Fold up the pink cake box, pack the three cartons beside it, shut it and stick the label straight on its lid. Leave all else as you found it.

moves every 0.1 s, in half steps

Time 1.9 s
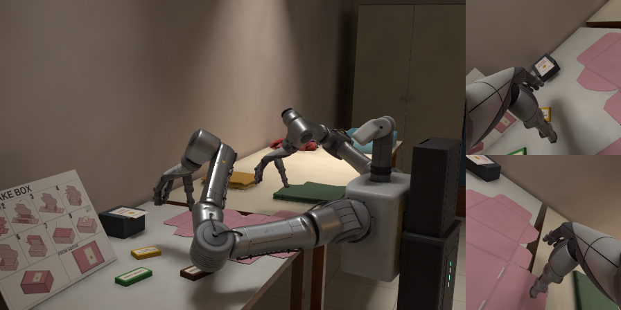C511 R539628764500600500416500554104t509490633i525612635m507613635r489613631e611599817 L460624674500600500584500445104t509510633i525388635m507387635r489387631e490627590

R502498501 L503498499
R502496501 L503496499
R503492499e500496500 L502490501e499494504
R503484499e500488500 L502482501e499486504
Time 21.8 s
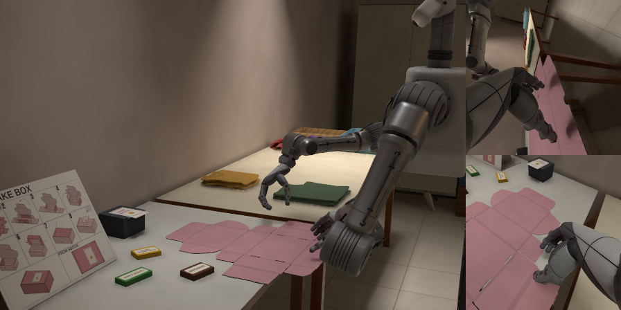C511 R544641739521588458406530517053t513516634i525586635m506585635r489586631e643584778 L570653673437574524475510404104t509510633i525392636m507387635r489387632e568614555

R483486506472520489500
R483486504471520491500
R483484504471522491500
R483484504474522490500
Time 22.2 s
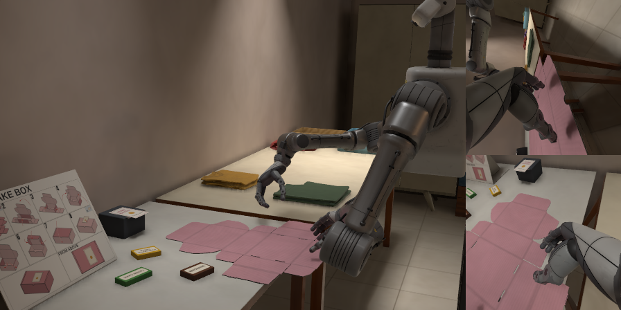C511 R539638740519573435413543524053t513516634i525586635m506585635r489586631e641585778 L570653673437574524475510404104t509510633i525393636m507387635r489387632e568614555

R483486504474520490500
R483486504472520489500
R486490503472520489500
R488496504471520491500
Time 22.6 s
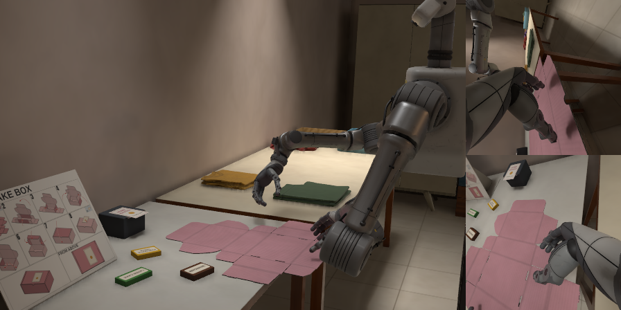C511 R535634740513557419421555526053t513516634i525586635m506585635r489586631e639586776 L570653673437574524475510404104t509510633i525393636m507387635r489387632e568614555

R488502504471520491500
R490510503472520489500
R490514503472520489500
R492518503472522489500
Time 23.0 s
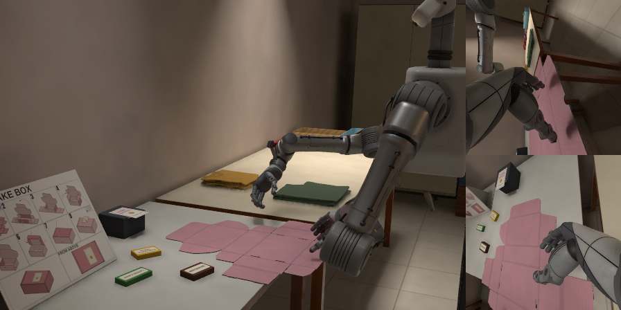C511 R532636741503537407429567524053t513516634i525586635m506585635r489586631e638589774 L570653673437574524475510404104t509510633i525393636m507387635r489387632e568614555

R493518502474522490500
R493518502474520490500
R493516502471520491500
R492518503471520491500
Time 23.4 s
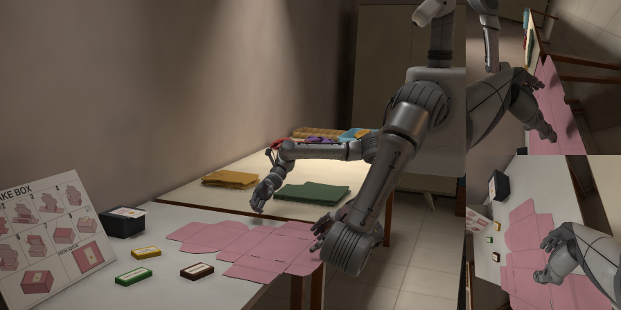C511 R530639742490517402438576519053t513516634i525586635m506585635r489586631e638594770 L570653673437574524475510404104t509510633i525393636m507387635r489387632e568614555

R493518502472520489500t500498500i500502500m500502500r500502500
R493516502474520490500t499495500i500504500m500505500r500504500
R494514500478518491500t499496500
R496508499485512494500
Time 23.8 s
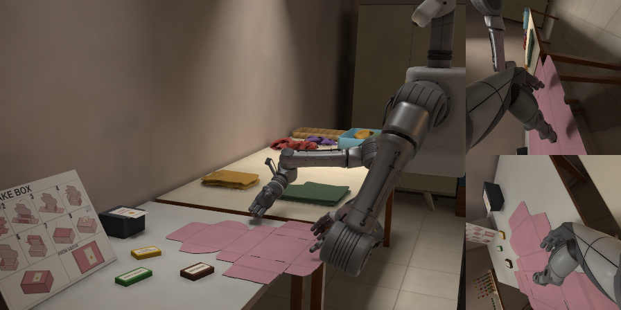C511 R527642742477498403446583511061t512513634i525589635m506590635r489589631e637598766 L570653673437574524475510404104t509510633i525393636m507387635r489387632e568614555

R501504498493506497500r500501500
R501500498
hold
hold
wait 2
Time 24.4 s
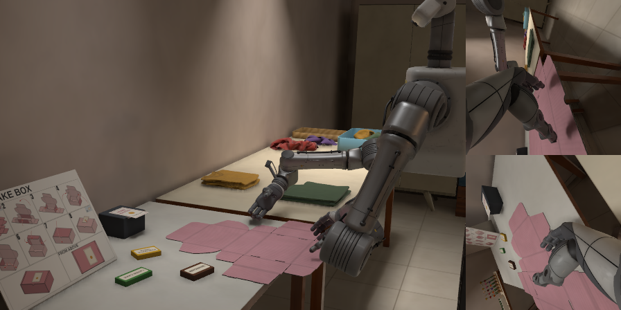C511 R527643742474495403447584510062t512512634i525590635m506590635r489590631e637599765 L570653673437574524475510404104t509510633i525393636m507387635r489387632e568614555

hold
L503500499
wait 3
L456496487503502497500e464470482
L413492475506504496500e438442459
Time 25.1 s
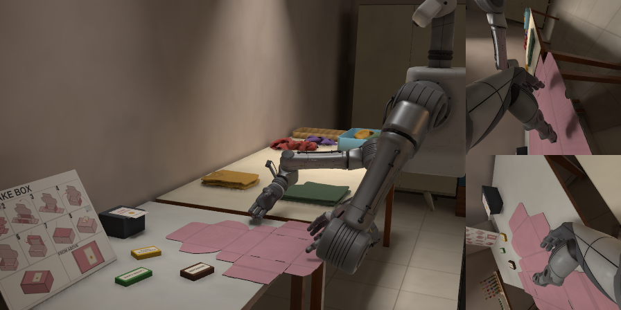C511 R527643742474495403447584510062t512512634i525590635m506590635r489590631e637599765 L565653672438574526474511404104t509510633i525393636m507387635r489387632e566612554

R500498496 L392490470507506494500e439432453
L392492468507508494500e449434453
L396490469507506494500
L398490470506506496500
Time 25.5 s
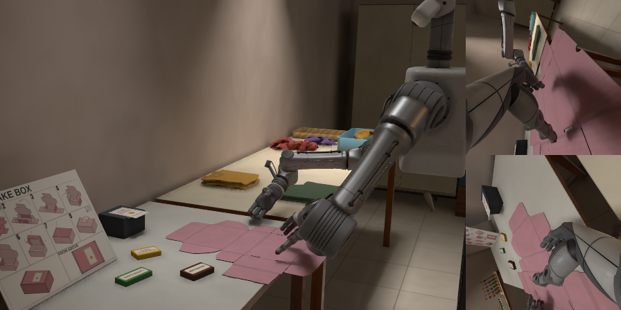C511 R527643742474495403447584510062t512512634i525590635m506590635r489590631e638599765 L542651666443576532470517406104t509510633i525393636m507387635r489387632e555598544

L397490472506506496500
L395490471507506494500
L395490471507506494500
L399494472506506496500
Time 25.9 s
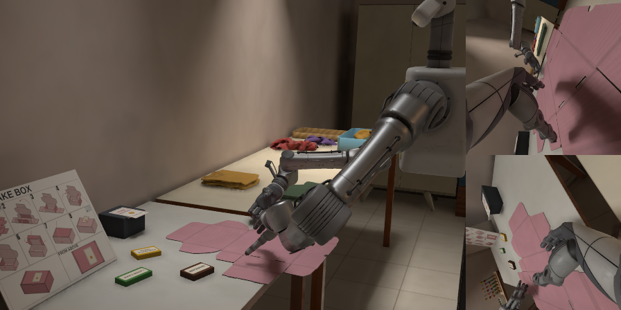C511 R527643742474495403447584510062t512512634i525590635m506590635r489590631e638599765 L519650660448577538466522409104t509510633i525393636m507387635r489387632e550589538

L412506477505504498500
L432520483503504497500
L466534489
L496536494
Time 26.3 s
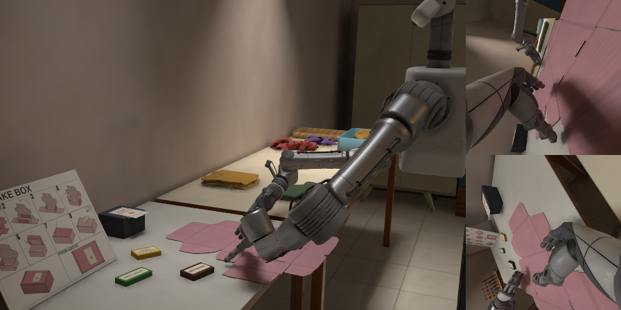C511 R527643742474495403447584510062t512512634i525590635m506590635r489590631e638599765 L507655657451577541464525410104t509510633i525393636m507387635r489387632e549589539

L521524489
L535508481
L542502473
L542502473
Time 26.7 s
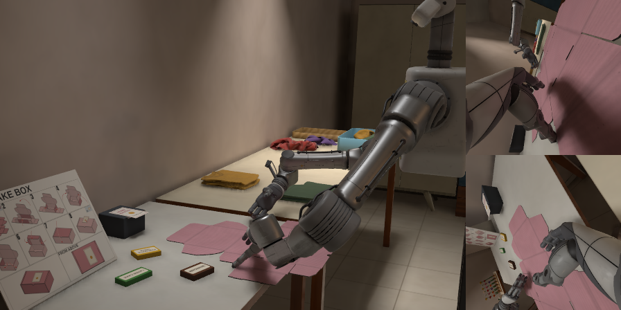C511 R527643742474495403447584510062t512512634i525590635m506590635r489590631e638599765 L514657653450577541464525410104t509510633i525393636m507387635r489387632e554592536

L532500478
L522494487t500501500
L514470497
L516450508500498500500
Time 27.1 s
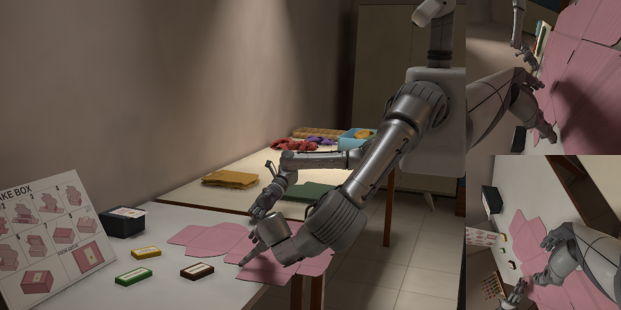C511 R527643742474495403447584510062t512512634i525590635m506590635r489590631e638599765 L518653651450577541464525410104t509511633i525393636m507387635r489387632e557590532

L543462523499496504500
L576486535496494505500
L596498541493492506500
L601504543493492506500e504536536
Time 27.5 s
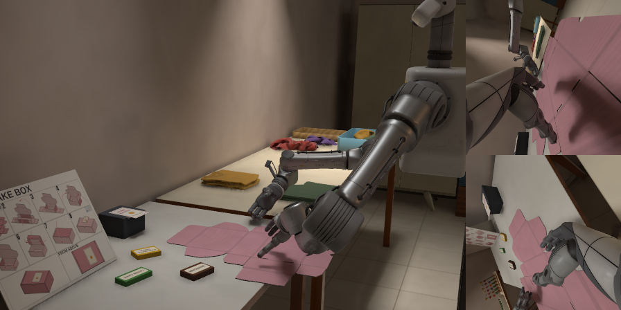C511 R527643742474495403447584510062t512512634i525590635m506590635r489590631e638599765 L534650658446576535468520407104t509511633i525393636m506387635r489387632e556591534

L603506544493494506500e509546544
L601506543493494506500e518556549
L601508543493492506500e526562555
L601508543493492506500
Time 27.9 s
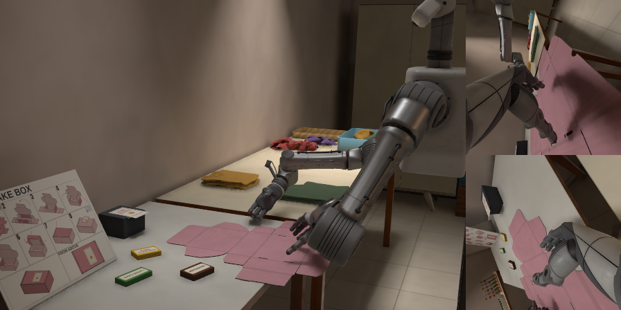C511 R527643742474495403447584510062t512512634i525590635m506590635r489590631e638599765 L555652668440575528473514405104t509511633i525393636m506387635r489387632e560603544

L598506541494494504500
L587506535494494504500
L558504522
L526500510499498502500
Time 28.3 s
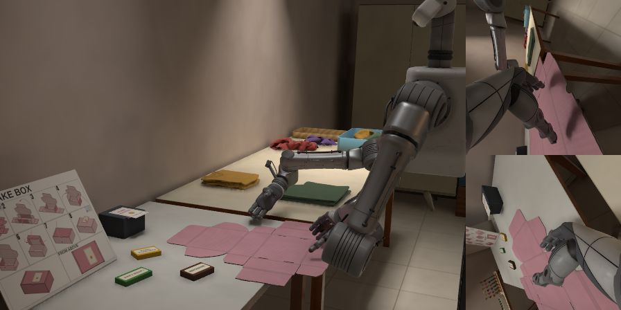C511 R527643742474495403447584510062t512512634i525590635m506590635r489590631e638599765 L570653674437574523476510403104t509511633i525393636m506387635r489387632e569615555

L508500501
hold
hold
hold
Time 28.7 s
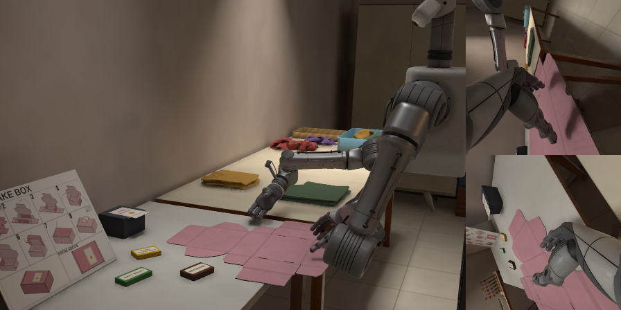C511 R527643742474495403447584510062t512512634i525590635m506590635r489590631e637599765 L571654674437574523476510403104t509511633i525393636m506387635r489387632e570616556

L501526498500502500500
L499550497
L496548499500502500500e504502501
L496534499
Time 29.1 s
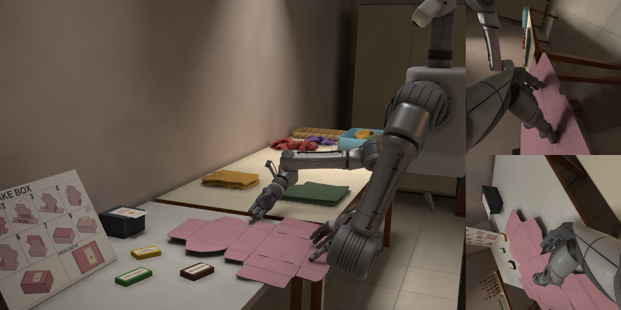C511 R527643742474495403447584510062t512512634i525590635m506590635r489590631e638599765 L570662674437574524475510404104t509511633i524392636m506387635r489387632e572616556

L494528500i501494498
R500498496 L493524502i501493498
R491498473 L496514500
R483498449e488506491 Li500495498
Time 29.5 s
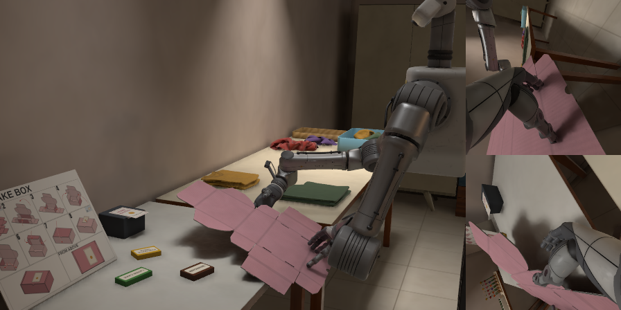C511 R525643739474495403447584510062t512512634i525590635m506590635r489590631e637600765 L569666675437574524475510404104t509511633i525386634m506387635r489387632e573617556

R481500437e487508489 L501500498i500497499
R479500436
R479500436
R482500442 L501496498i501499500
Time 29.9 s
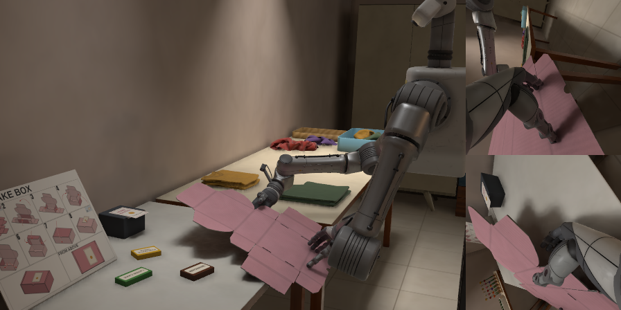C511 R521643725475495403447584510062t512512634i525590635m506590635r489590631e635602762 L569666675438574524475510404104t509510633i525385634m506387635r489387632e573617556

R488498463 L505480498i501500500
R497498486 L508464497i501501500
L501456498498500499500
L485458501499500497500i500501500
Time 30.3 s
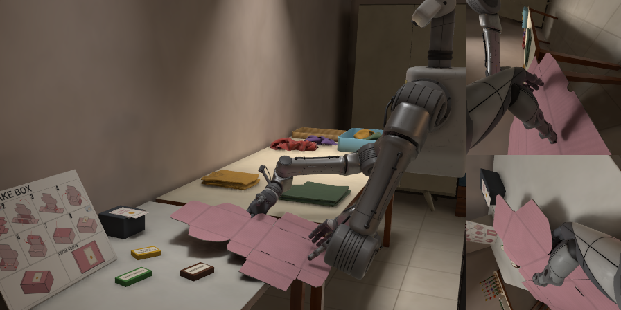C511 R520643722474495403447584510062t512512634i524590635m506590635r489590631e634603760 L569659674438575524475510404104t509511633i526386634m507387635r489387632e571616555

L451466505497498492500i499501501
L419474510496498488500e420456513
R501498498i501499500 L400478511495498485500e409442515
L398482510494498483500e415438515
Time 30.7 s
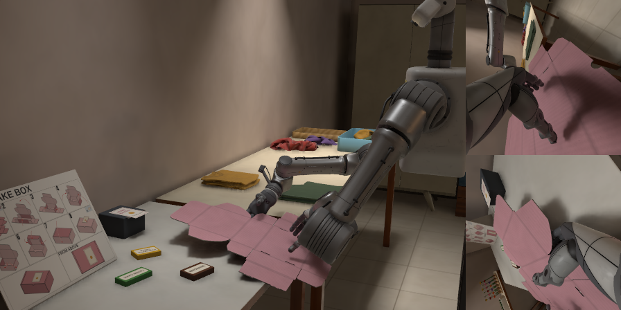C511 R520643722474495403447584510062t512512634i525590635m506590635r489590631e634603760 L551654676445581520477509403104t509511633i525387635m506387635r489387632e556607557

L411490509494496483500e430444514
L428502509496496483500e445454515
L455520506496496483500
L475532503495498485500
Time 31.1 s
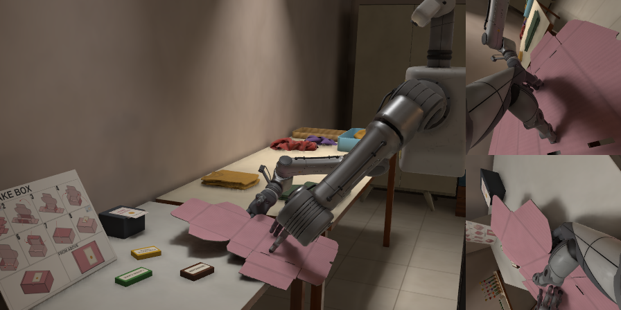C511 R520643722474495403447584510063t512512634i525592635m506590635r489590631e634603760 L539657678456588516480508402104t509511633i525386634m506387635r489387632e545598561

L489534502497498490500
L494532500498498495500t500499500
Ri499495501m500498500 L497528497i500501500
Rm501497500 L498522495
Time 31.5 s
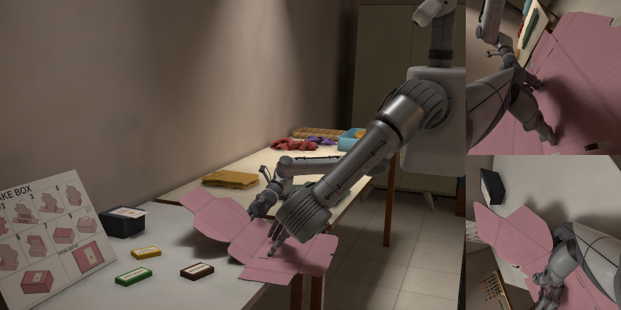C511 R520643722474495403447584510064t512512634i525592636m506592635r489591631e634603760 L538659679458590514481506402104t508513632i524387634m506387635r489387632e544597563

Ri499495500 L498522495t501495501
Ri500495500m501497500 Lt501495502i502502501
Ri500495500m500497500 Lt501494502
Rm500497500 Lt501493502
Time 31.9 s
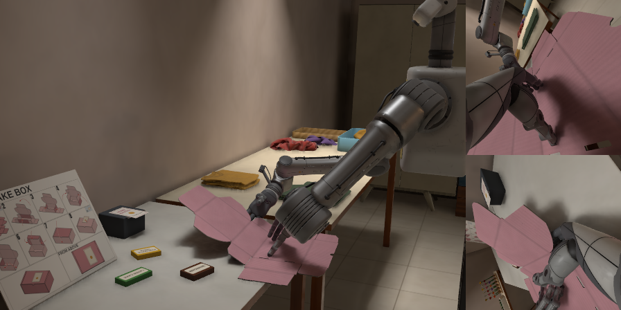C511 R520643722474495403447584510063t512512634i525591636m507591635r489591631e634603760 L538659679458590514481506402104t508513632i523387635m506387635r489387632e543597563

R501496498501498503500 Lt501493502
R508490495508494514500m500497500 Lt501492502i503502500
R514486490513490527500i500496499
R520486486516490532500 Lt501491503i503503501
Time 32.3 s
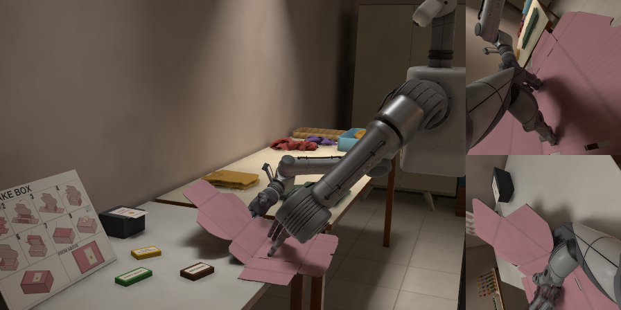C511 R522642721480499402436576513062t512512634i525590635m507590636r489591631e636604760 L538659679458590514481506402104t508513632i524386634m506387635r489387632e543597563

R525486486518490532500 Lt501490503i503504501
R529490485520492533500i500496500 Li503505502
R529494485520492531500 Lt501489503i503507502
R532496484520492531500 Li503509502
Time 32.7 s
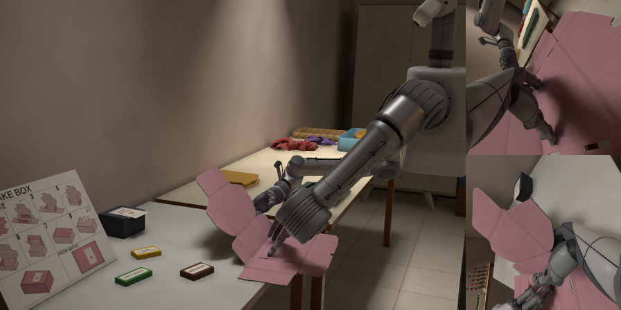C511 R528640719484510402420556519062t512512634i525590635m507589636r489591631e644606760 L538659679458590514481506402104t508513632i524386634m506387635r489387632e543597563

R531498486522492532500 Lt502488503i503510503
R531500486523494530500m500499499 Li503511503
R531506486521494529500 Li503513503
R534520494510494530500 Li503514503
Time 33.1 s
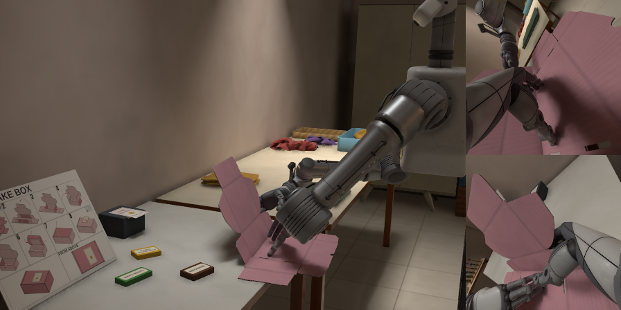C511 R534641717485522404408533522062t512512634i525590635m507589635r489591631e652609758 L538659679458590514482507402104t508513632i525387634m506387635r489387632e544598563

R536534501501492530500m499500500 Li502515504
R532536501503492531500 Lt502488503
R527534497509494531500i499495500
R522530493516496530500i499494500m500501500 Lt502488503
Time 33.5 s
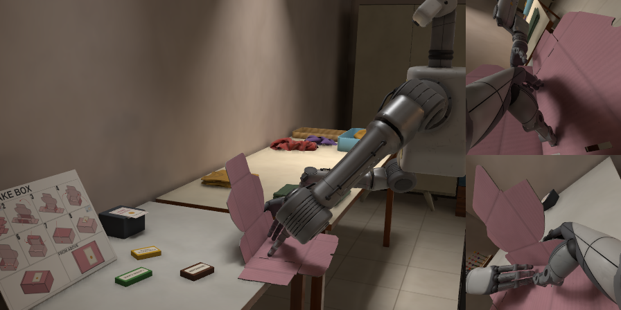C511 R540649717484524404402510519063t512512634i525592635m506589635r489591631e657615751 L538659679458590514481507402104t508514631i525388635m506387635r489387632e544598563

R516526491522500527500 Lt502488503i503514503
R513522488525508524500i499492500e530516477 Lt502489503
R513520483526514523500 Lt501490502
R512516479524520520500i499491500
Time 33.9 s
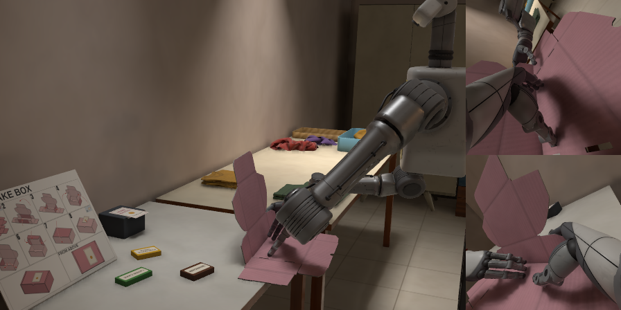C511 R542653716472537411404488525063t512512634i525592635m506590635r489591631e663618746 L538659679458590515481507402104t508515631i525388635m506387635r489387632e544598563

R510514478521524517500 Lt501491502
R509514478520526514500i499491500
R507516477520524514500
R505520482520520516500i500492500
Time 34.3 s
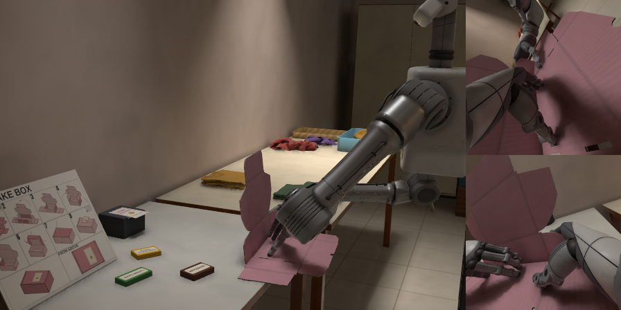C511 R542656713452545425412472539062t512512634i524590636m506590635r489591631e673622737 L538659679458590514482507402104t508514631i525388635m506387635r489387632e544598563

R503528486518512515500 L497518490499500497500
R502530490512506509500 L498492467498496489500
Rt499496501 L494466442494492481500
Rt499494501 L482462418493492478500t500500501i501506501
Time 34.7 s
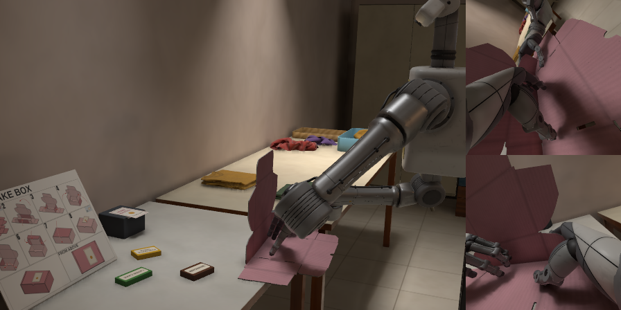C511 R543656713448546428415468541057t513517633i525589636m506590635r489591631e675623733 L538655670466593511486506401096t509506633i527401638m506387635r489387632e541593558

Rt499492501i500493499 L470478405493494478500t499503500i498491498
Rt498491501 L463488394496496477500i498487497
Rt498490501i500494499 L464490392496496477500t500502500i498489498
Rt498489502 L463490394493496478500
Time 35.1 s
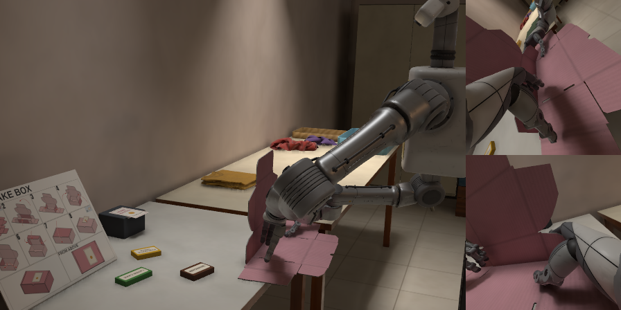C511 R543656713448546428415468542057t513517633i525589635m506590635r489591631e675623734 L531652647481598507490505401104t509510633i525388635m506387635r489387632e539575540

Rt498488502 L461492395493496478500
L452494401493496478500e480384467
Rt498486501i500495500 L440498409495498479500
Rt498485500 L426500429497498486500
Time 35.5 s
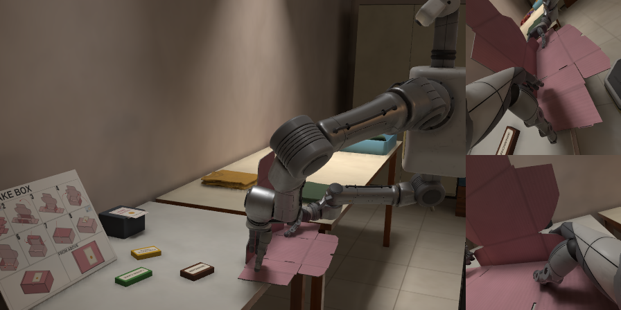C511 R543656713448547429414467540056t513517634i525589635m506590635r489591631e675623734 L521650627495600504493504400104t509510633i525388635m506387635r489387632e535551532

Rt497483500 L415502455498500495500
Rt497482499 L408502489502504507500
Rt497481499i500496500 L411504520507506515500
Rt497481499 L442506523506504513500
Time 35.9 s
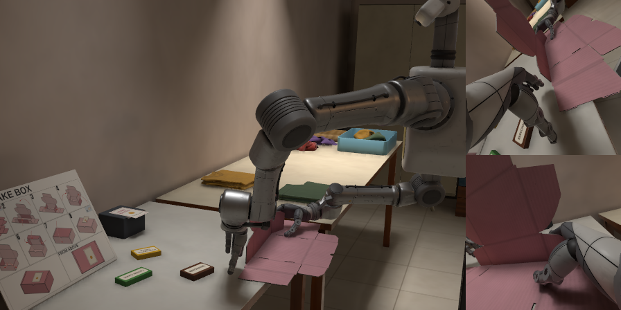C511 R543656713448548429415466540057t513516634i524589635m506590635r489591631e675623734 L504651625489599508490507401104t509510633i525388635m506387635r489387632e528539541

Rt497480499 L469504514502502507500
Rt497479499
Ri501497500 L495504507499502502500
Rt497478499
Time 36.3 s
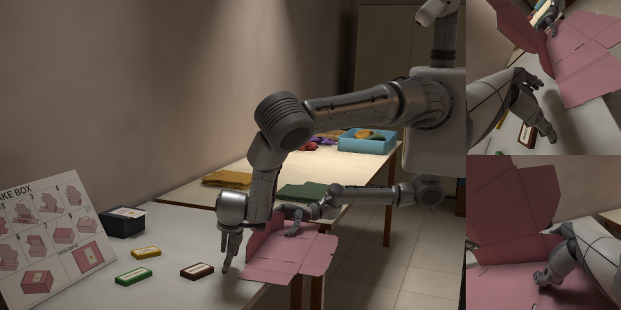C511 R543656713448548429415466540058t513515633i525589635m506590635r489591631e675623734 L502651626487599508489507401104t509510633i525388635m506387635r489387632e527540542

L497502503
Rt498494501i500496500m500499500r500497500
Rt499508501i499492500m500496500r500494500 L502502507
Rt501519498i499486498m500493499 L517506528
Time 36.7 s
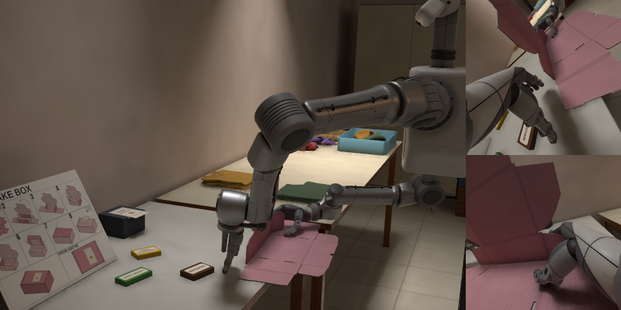C511 R543657713448548429415467541048t514523633i525587636m506587635r489586631e675623734 L502651627487599508489507401104t509510633i525388635m506387635r489387632e527541542

Rt500517498i499485498 L536510541500504504500
Rt499506499i499488499m500495500r500498500 L550508526502512511500
Rt498498501i499489499m500494500r499496500 L561502502504518519500
Rt498493502i500493500r499493500 L569498498506522524500
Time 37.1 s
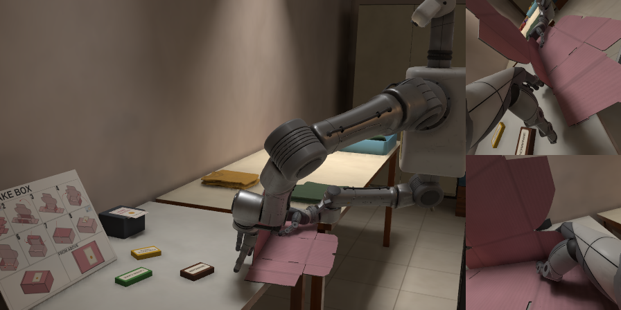C511 R542658713446547430416465541029t516535631i525580635m506579634r489584631e675624733 L513652631478597511479506403104t509510633i525388635m506387635r489387632e534553534

Rt497491502i500495499m501498500r499491500 L569500509508522524500
Rt497490502i500496500m501501501 L568506524507514522500
Rt498489502i500498500 L566512534506506517500
Rt498489502 L564516539503502510500i501498499
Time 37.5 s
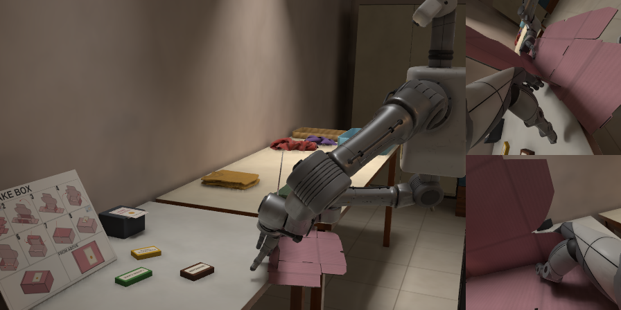C511 R542658712447547429415465540031t516531632i525577635m507579635r489579632e675624733 L526653636466592518469507405104t509510633i524389635m506388635r489387632e546568527

Ri500501500m500501500 L559520548
Rt498490502 L540518558i501497499
L522512566i501495499
Rt498490502 L500504566
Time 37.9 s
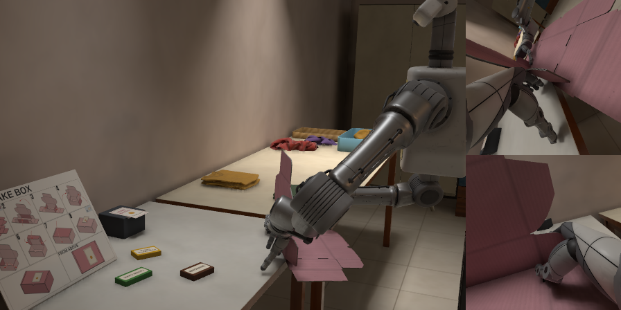C511 R542657713448547429415466540035t515530632i525580635m507580635r488576631e674623734 L532657647465592519468508405104t509510633i525386634m506387635r489387632e548580532

Ri500499500 L487498562
L482494549497498501500
L480498529i501500500
Rr500498500 L486500514i500501500
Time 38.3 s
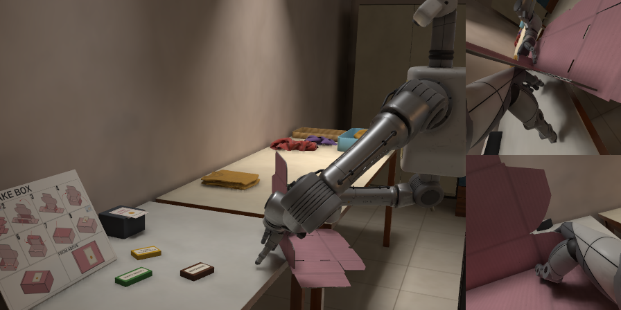C511 R542657713447547429415465540034t515530632i525579635m507580635r489577632e675623733 L529656655465592518469507405104t509510633i525388635m506387635r489387632e544583541

L500500504
L538496489501500503500
L576492480503500508500i500496499
L596490479504498512500
